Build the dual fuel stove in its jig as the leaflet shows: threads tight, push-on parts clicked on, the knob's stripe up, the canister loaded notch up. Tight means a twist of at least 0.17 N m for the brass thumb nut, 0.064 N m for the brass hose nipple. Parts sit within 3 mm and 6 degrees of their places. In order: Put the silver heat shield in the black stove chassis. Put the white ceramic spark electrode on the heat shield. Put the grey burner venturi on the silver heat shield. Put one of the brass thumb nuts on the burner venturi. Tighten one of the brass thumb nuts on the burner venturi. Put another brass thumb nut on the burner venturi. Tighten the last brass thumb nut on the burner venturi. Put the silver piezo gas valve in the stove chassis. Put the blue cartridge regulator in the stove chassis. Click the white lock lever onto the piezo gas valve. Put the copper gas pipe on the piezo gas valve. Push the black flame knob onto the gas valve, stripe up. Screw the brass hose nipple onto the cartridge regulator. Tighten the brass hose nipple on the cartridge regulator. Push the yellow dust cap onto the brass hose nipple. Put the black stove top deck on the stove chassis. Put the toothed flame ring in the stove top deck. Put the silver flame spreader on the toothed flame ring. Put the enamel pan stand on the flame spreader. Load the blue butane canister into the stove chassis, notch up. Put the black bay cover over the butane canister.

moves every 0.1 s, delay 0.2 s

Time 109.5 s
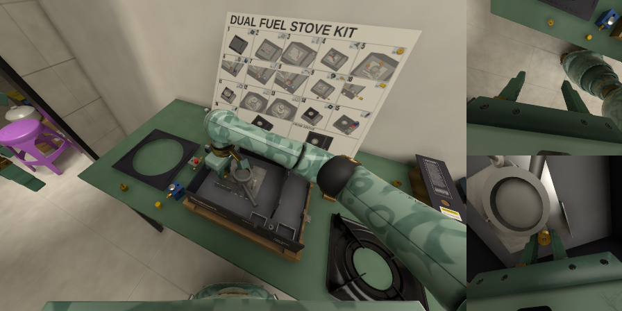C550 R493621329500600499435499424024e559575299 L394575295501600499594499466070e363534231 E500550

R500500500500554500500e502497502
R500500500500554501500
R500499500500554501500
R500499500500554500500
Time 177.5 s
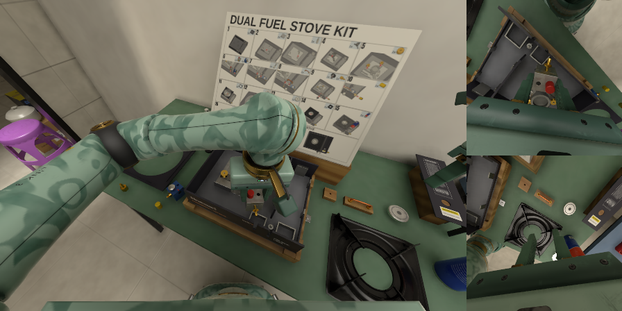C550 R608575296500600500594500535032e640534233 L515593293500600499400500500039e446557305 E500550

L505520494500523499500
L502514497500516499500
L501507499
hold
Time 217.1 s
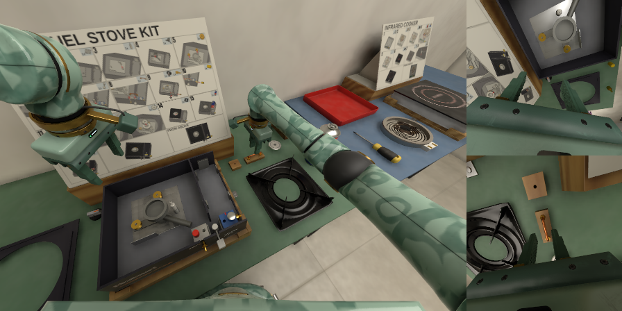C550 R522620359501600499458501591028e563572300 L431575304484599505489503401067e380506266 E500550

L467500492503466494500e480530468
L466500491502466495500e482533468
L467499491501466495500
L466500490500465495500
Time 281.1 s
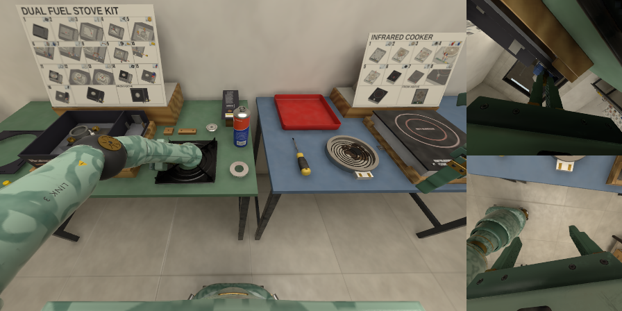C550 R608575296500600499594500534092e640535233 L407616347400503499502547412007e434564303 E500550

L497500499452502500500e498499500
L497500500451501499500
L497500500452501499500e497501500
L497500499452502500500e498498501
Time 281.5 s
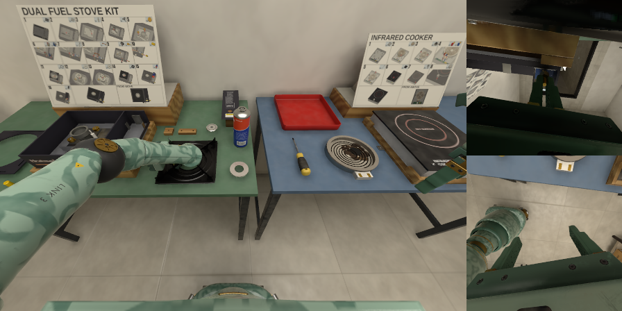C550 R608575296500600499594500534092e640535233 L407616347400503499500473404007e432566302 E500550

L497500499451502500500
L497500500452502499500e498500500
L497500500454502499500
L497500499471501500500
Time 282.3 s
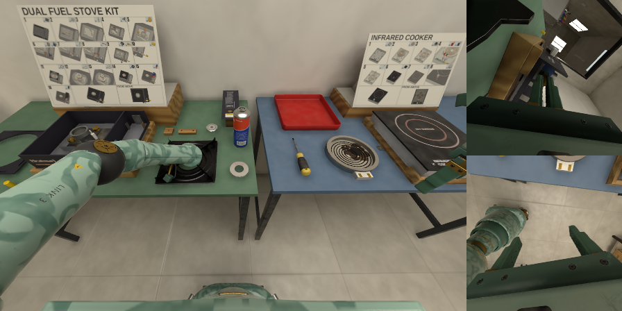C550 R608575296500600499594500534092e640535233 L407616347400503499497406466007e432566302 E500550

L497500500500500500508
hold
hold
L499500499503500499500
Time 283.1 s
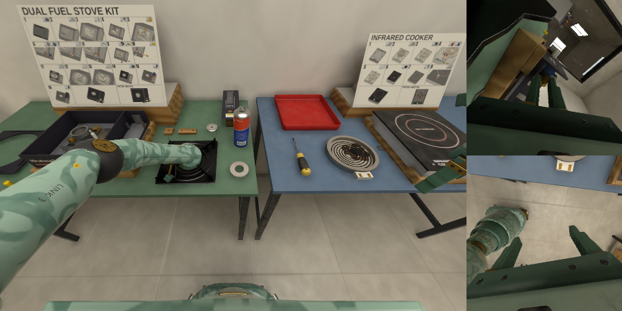C550 R608575296500600499594500534092e640535233 L407616347400503500497414448015e432566302 E500550

L500499500552498500500
L501499500553498500500
L501499499553498500500e502498501
L501500499552499500500
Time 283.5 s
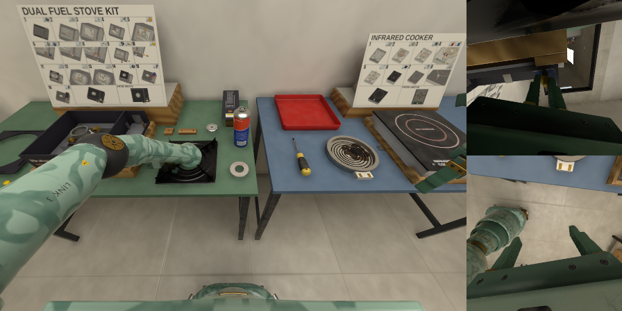C550 R608575296500600499594500534092e641535233 L407616347400503500500473404015e435563303 E500550

L500500499552499500500e498501500
L501499500548498500500
L500500500531498500500
hold
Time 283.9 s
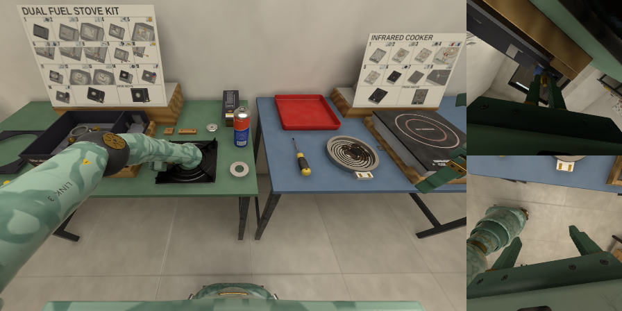C550 R608575296500600499594500534092e641535233 L407617347400503500502547412015e436562304 E500550

hold
L500499499
hold
hold
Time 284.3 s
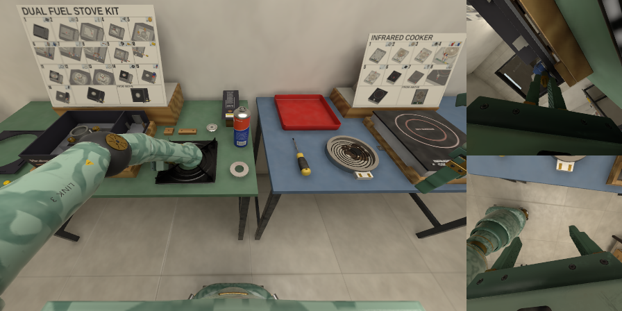C550 R608575296500600499594500534092e641535233 L407617347400503499503562422015e437562304 E500550

L500500500500500500485
hold
hold
hold
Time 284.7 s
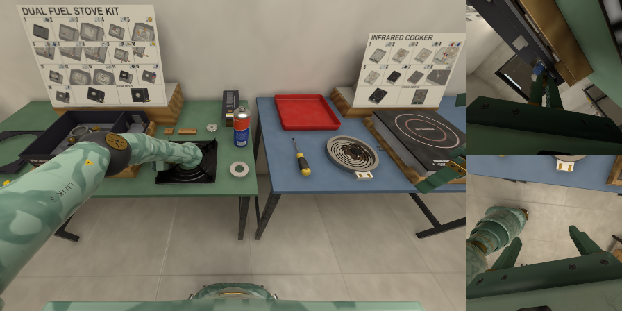C550 R608575296500600499594500534092e641535233 L407617347400503499503562422007e437562304 E500550

L500499499497500500500
L500499499479501500500
L499499500459501499500
L499500500449501500500
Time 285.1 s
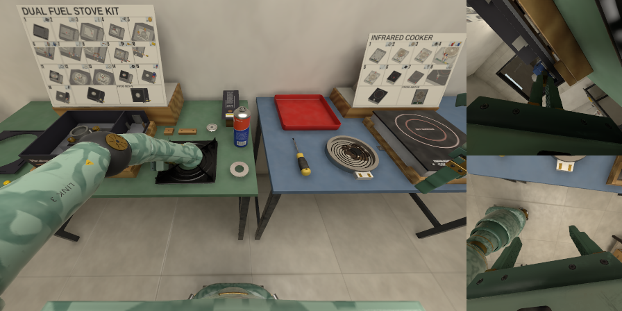C550 R608575296500600499594500534092e641535233 L408616347400503500502559419007e437562304 E500550

L499500500448502500500
L500500499447502500500
L500500499447502499500
L500500500448502500500e496502498
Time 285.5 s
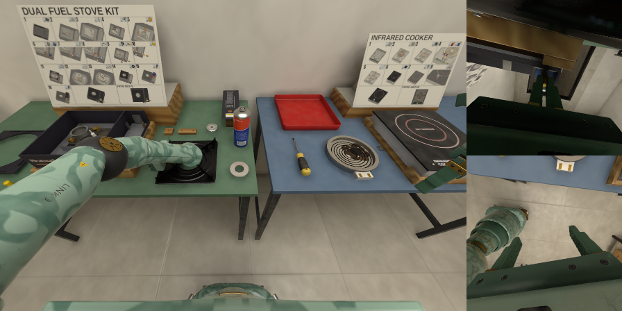C550 R608575296500600499594500534092e641535233 L407616347400503499501489401007e435564303 E500550

L499499500447502499500
L499499500448502499500e498499501
L499500500451502499500e501497501
L500500500469502500500
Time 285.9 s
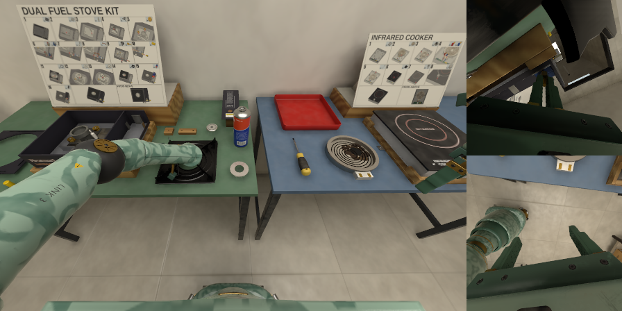C550 R608575296500600499594500534092e640535233 L407616347400504499498423436007e432566302 E500550

L500500500488501500500
hold
hold
L499500500500501499510
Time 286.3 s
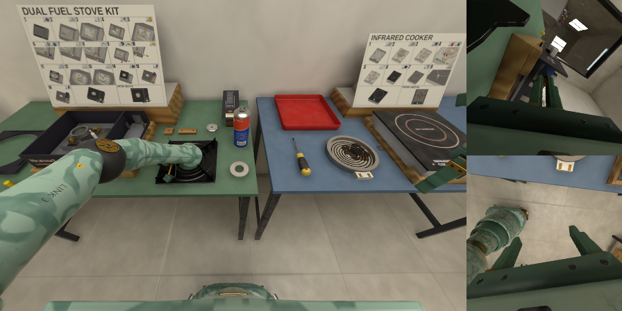C550 R608575296500600499594500534092e641535233 L407616347400503499498405468007e433566302 E500550

L499500500500501499508
L500500500504500500500
L500499500522499500500
L500499499540499500500
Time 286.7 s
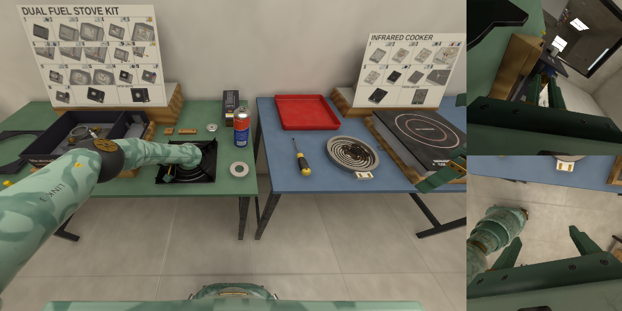C550 R608575296500600499594500534092e641535233 L407617347400504500497405468015e433565302 E500550

L500499499550499500500
L501500499552498500500
L501500500553498500500
L500500500552498500500e503498501
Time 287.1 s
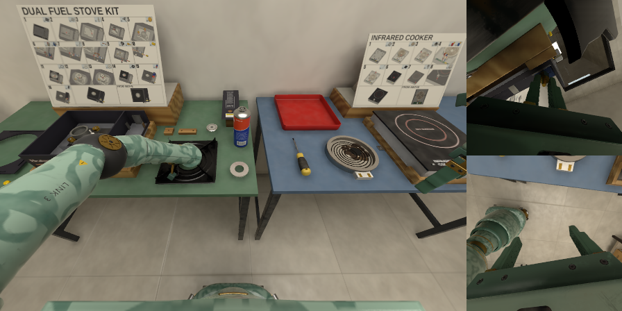C550 R608575296500600499594500534092e641535233 L407616347400503500498446416015e435562304 E500550

L500499500551498500500e498501500
L499499500552498500500
L500500499552498500500e500500500
L500499499549498500500
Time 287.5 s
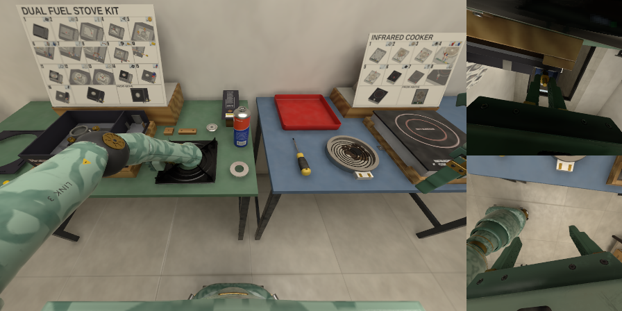C550 R608575296500600499594500534092e641535233 L407616347400504499501509400015e436562304 E500550

L499500499531499500500e499501500
L500499500
L500500499502500500500
hold
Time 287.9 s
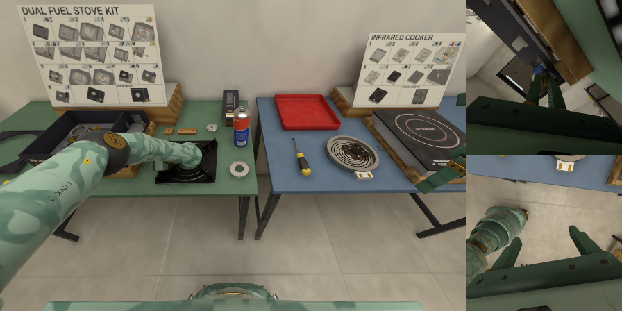C550 R608575296500600499594500534092e641535233 L407616347400503500502561421015e436562304 E500550

hold
L500499500499500500485
hold
hold
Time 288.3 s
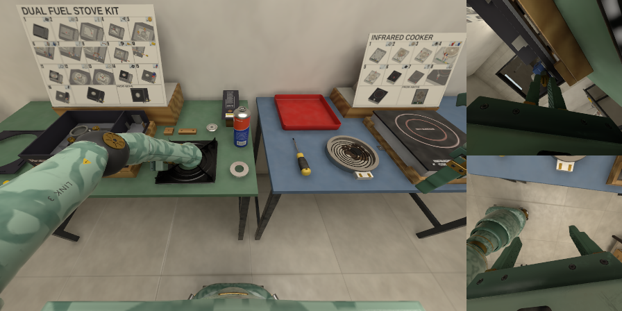C550 R608575296500600499594500534092e641535233 L407616347400503500502561421015e436562304 E500550

hold
L500500499497500500500
L500500499480500500500
L500500499461501500500
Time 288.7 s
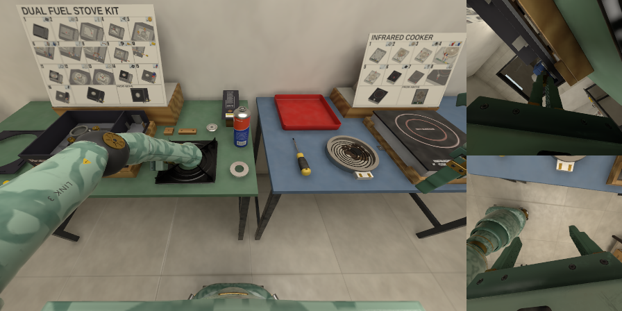C550 R608575296500600499594500534092e641535233 L407616347400503500502560420007e436562304 E500550

L499500500452501500500
L499500500451501500500
L499500500450502499500
L500500500450502499500
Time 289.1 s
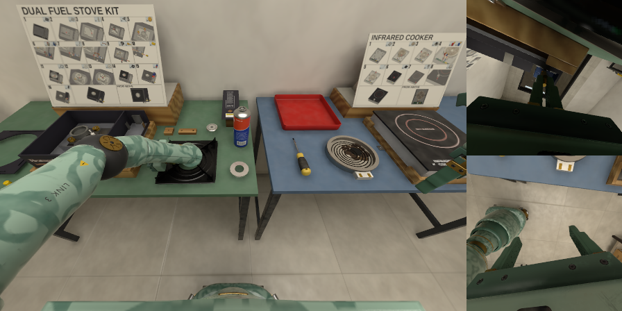C550 R608575296500600499594500534092e641535233 L407616347400503499501510400007e435564303 E500550

L500500499449502500500e497501499
L499499499450502500500
L500499500450502499500e499498501
L500500500454501499500
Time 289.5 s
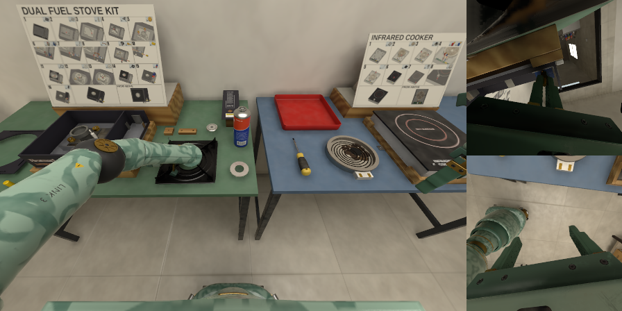C550 R608575296500600499594500534092e641535233 L407616347400503500499440420007e433566302 E500550

L500500500471501500500
L500500500489501500500
L500500500498501499500e500496502
hold
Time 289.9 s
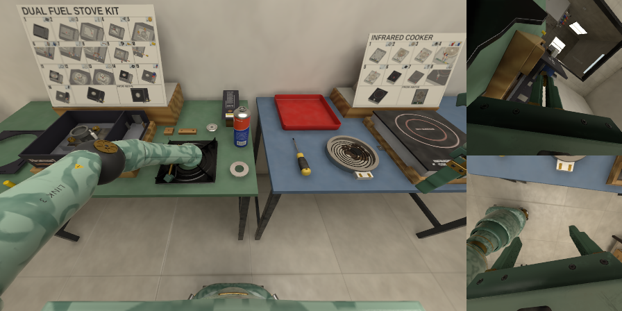C550 R608575296500600499594500534092e641535233 L407616347400502499498408461007e433566302 E500550

hold
L500500500500500499510
L500500500500500499509
hold
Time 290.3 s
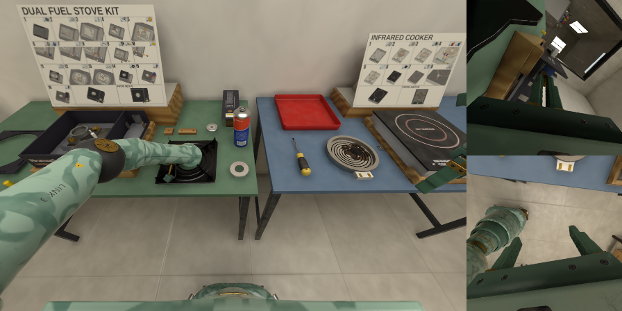C550 R608575296500600499594500534092e641535233 L407616347400503499498408462007e433565302 E500550

hold
L499499500504500500500
L499499500521500500500
L500500500540499500500
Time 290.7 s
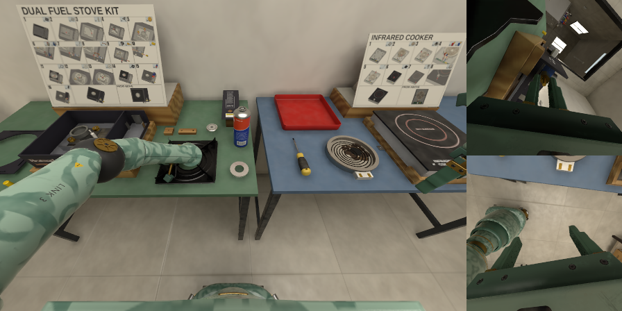C550 R608575296500600499594500534092e641535233 L407616347400504499497408461016e433565302 E500550

L501500499551498500500
L501500499553498500500
L500499500552498500500
L500499500553498500500e502498501
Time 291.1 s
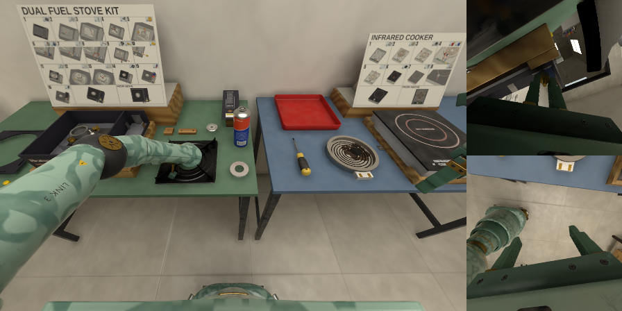C550 R608575296500600499594500534092e641535233 L407616347400503500498443418016e434563303 E500550

L500499500553498500500e499501500
L499500499553498500500
L500500499552498501500e501501499
L501499499549498501500
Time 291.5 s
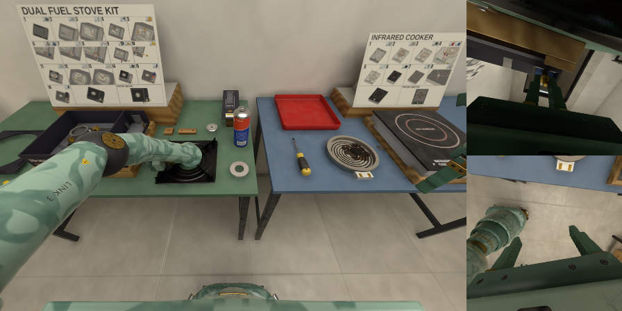C550 R608575296500600499594500534092e641535233 L407616347400504499501517401016e436562304 E500550

L500500499531499500500
L499499500512500500500
hold
hold
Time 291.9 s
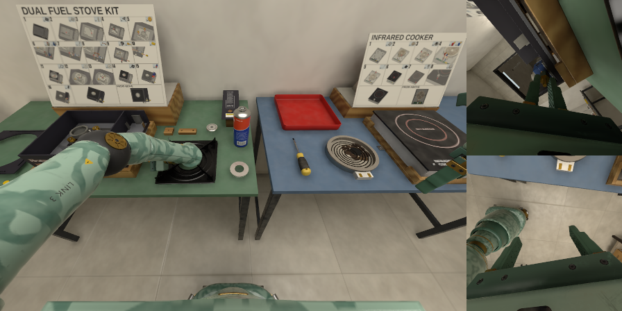C550 R608575296500600499594500534092e641535233 L407616347400503500502567425016e437562304 E500550

L500500500500500500484
hold
hold
hold
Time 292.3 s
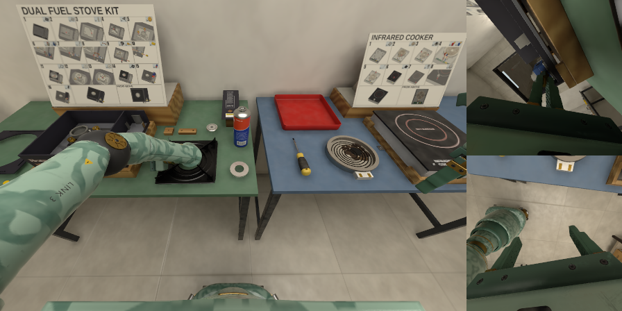C550 R608575296500600499594500534092e641535233 L407616347400503500502567426007e437562304 E500550

L500500499496500499500
L500500499478500499500
L500500499459501499500
L500500499449501499500
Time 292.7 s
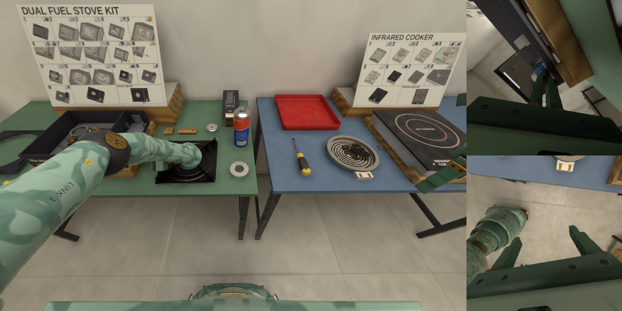C550 R608575296500600499594500534092e641535233 L407616347400503500502563422007e437562304 E500550

L500500499448502499500
L500500500448502500500
L500500500447502500500
L500500500448501500500e498503498
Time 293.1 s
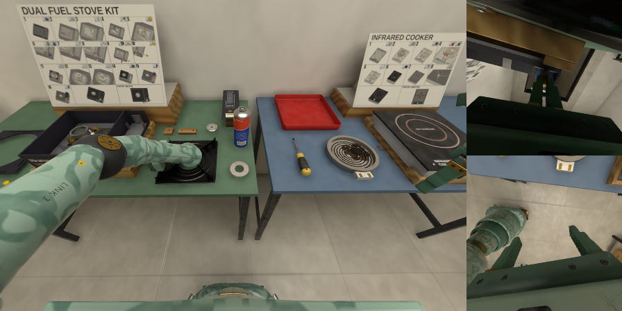C550 R608575296500600499594500534092e641535233 L407616347400503500500495400007e434563303 E500550

L500499500447502499500
L500499500448502499500e498499500
L500500500452502499500
L500500500469501499500
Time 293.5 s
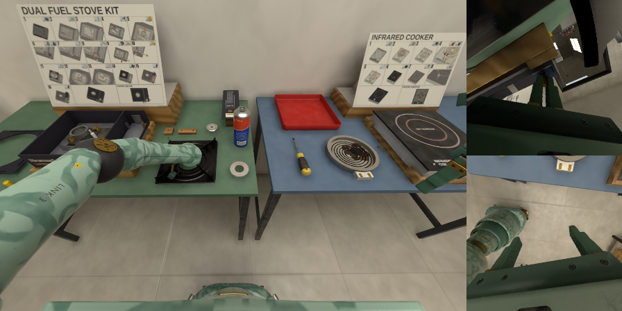C550 R608575296500600499594500534092e641535233 L407616347400503499498427431007e432565302 E500550

L500500500488501500500
Le500496502
hold
hold
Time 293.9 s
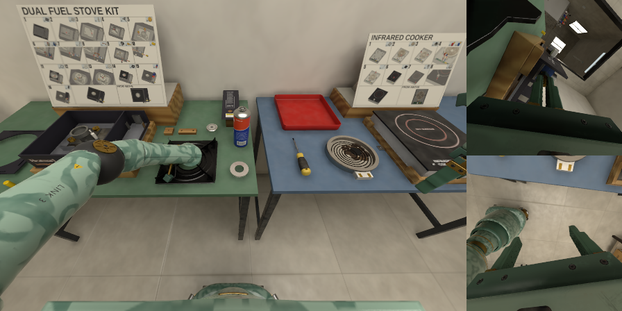C550 R608575296500600499594500534092e641535233 L407616347400503499498407463007e432566302 E500550

L500500500500500499510
L500500500500500499509
hold
hold
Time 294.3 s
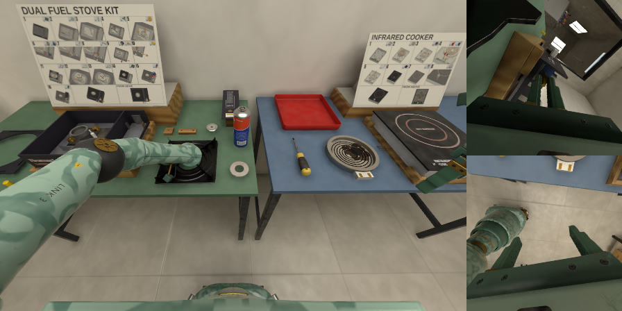C550 R608575296500600499594500534092e641535233 L407616347400503499498407463017e433565302 E500550

L500499500504501500500
L500499500521500500500
L500500500540499500500
L500500499550498500500
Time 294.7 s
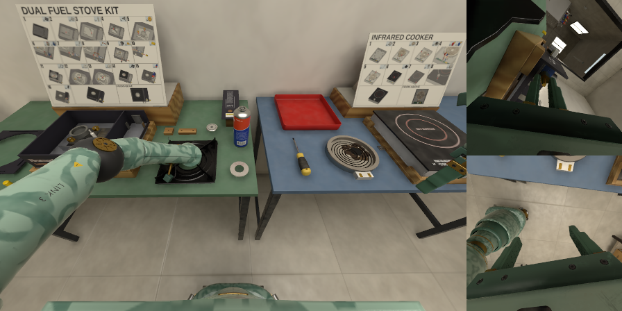C550 R608575296500600499594500534092e641535233 L407616347400503500497409458016e432565302 E500550

L500499499552498500500
L500499500552498500500
L500500500552498500500e503499500
L501500500553498500500e499502499
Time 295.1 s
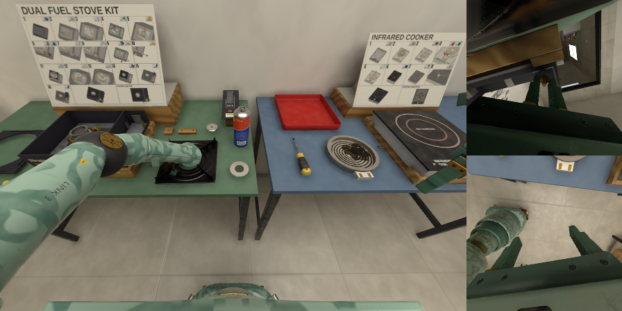C550 R608575296500600499594500534092e641535233 L407616347400503500499459409016e435562304 E500550

L500500499553498500500
L500499499552499501500e500500500
L500499500549499501500
L499500499531499500500
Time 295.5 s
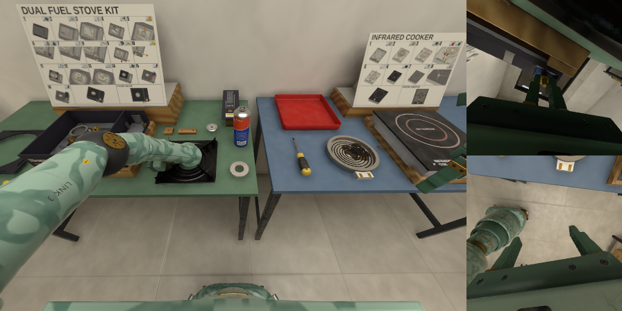C550 R608575296500600499594500534092e641535233 L407616347400503500501534406016e436562304 E500550

L500499500512499500500
hold
hold
L499500499500500500484
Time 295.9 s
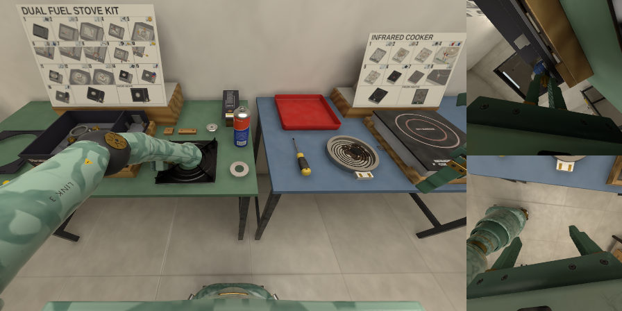C550 R608575296500600499594500534092e641535233 L407616347400503499502566425016e437562304 E500550

hold
hold
hold
L500499499496500499500
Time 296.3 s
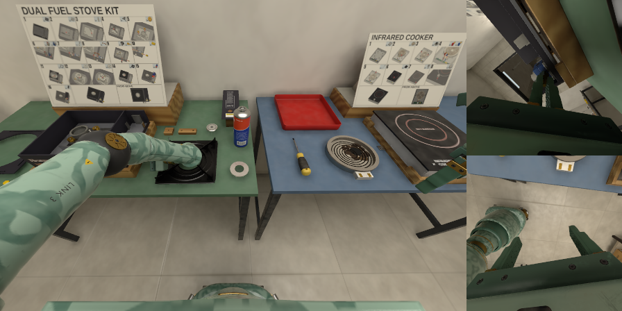C550 R608575296500600499594500534092e641535233 L407616347400503499502566425007e437562304 E500550

L500499499478501499500
L500500500459501499500
L500500500450501500500
L500500500449502500500
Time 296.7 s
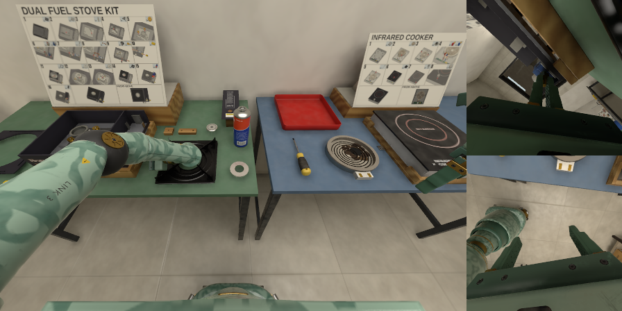C550 R608575296500600499594500534092e641535233 L407616347400503500502548412007e436561304 E500550

L500500500448502499500
L499500500447502499500
L499500499447502500500e496503498
L500500499447502500500
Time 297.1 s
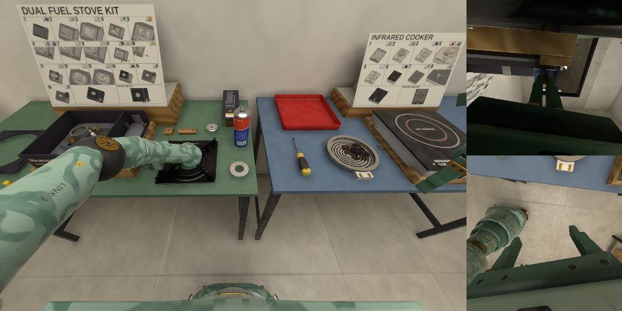C550 R608575296500600499594500534092e641535233 L407616347400503499500475403007e433564303 E500550

L500500500447502499500e499500500
L500500500451501499500
L500500500469501499500
L500500500488501500500e499497501
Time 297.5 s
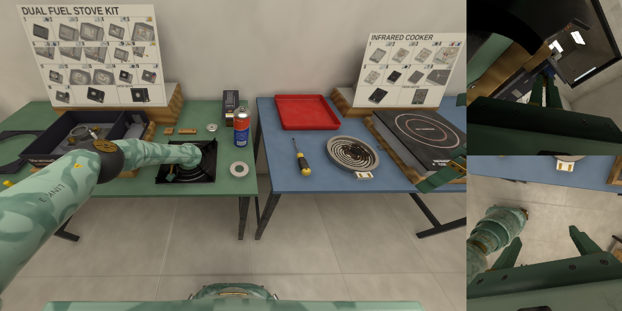C550 R608575296500600499594500534092e641535233 L407616347400503499498415447007e432566302 E500550

hold
hold
L500499500501500499510
L500499500501500499508
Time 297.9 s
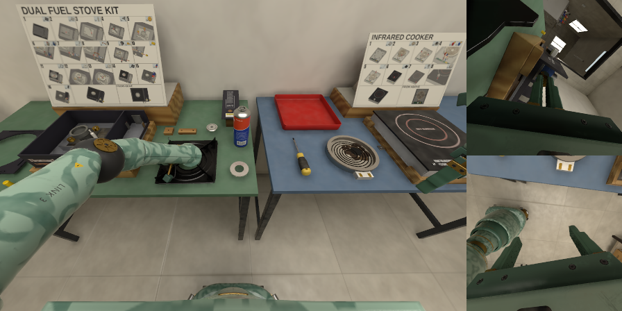C550 R608575296500600499594500534092e640535233 L407616347400503499498407464007e432565302 E500550

hold
L500500500500501500500
L499500500503501500500
L500500499521500500500
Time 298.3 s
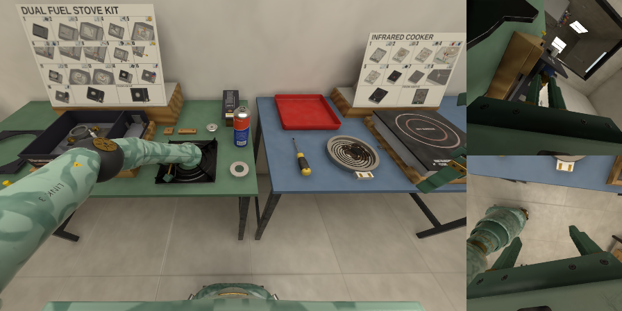C550 R608575296500600499594500534092e641535233 L407616347400503499497407464015e432565302 E500550

L500499499540499500500
L500500500551498500500
L500500500553498500500
L500500500553498500500
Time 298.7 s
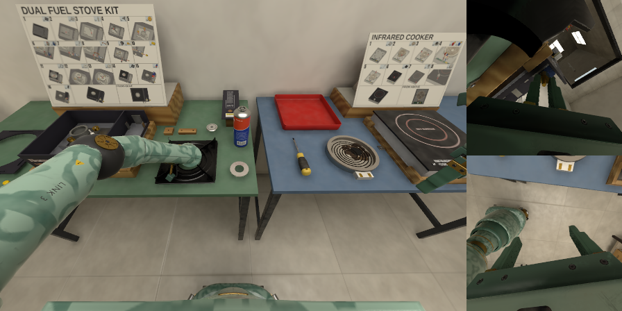C550 R608575296500600499594500534092e641535233 L407616347400503500498427432015e433563303 E500550

L500499499552498500500e503498500
L500499499552498500500e499501499
L500500499552498500500
L500500500552498500500e499501500
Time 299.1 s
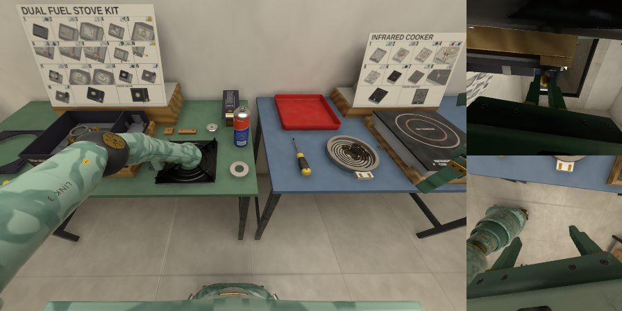C550 R608575296500600499594500534092e640535233 L407616347400503500500495400015e436562304 E500550

L500499500549499500500
L499499499531499500500
hold
hold
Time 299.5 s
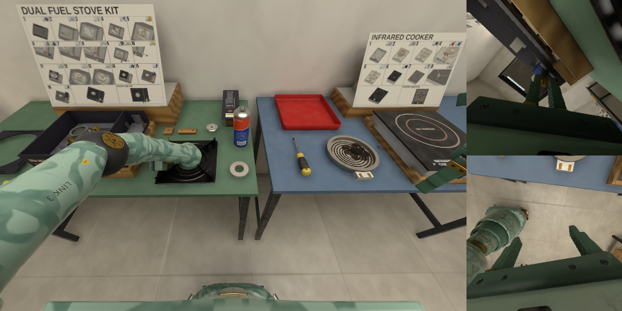C550 R608575296500600499594500534092e641535233 L407616347400503500502562421015e436562304 E500550

hold
L500500500500500500485
hold
hold
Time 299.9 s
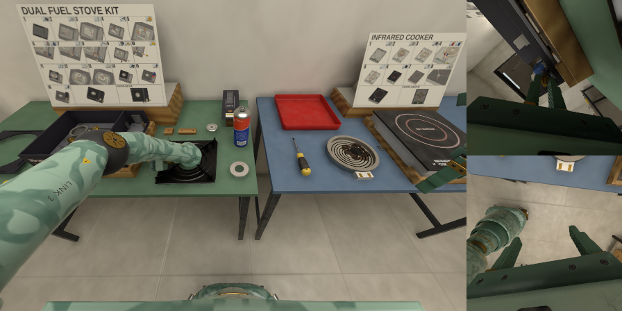C550 R608575296500600499594500534092e641535233 L407616347400503499503565424015e436561304 E500550

L500500499
L500500499488500500500
L500500499468501500500
L500500499453501499500
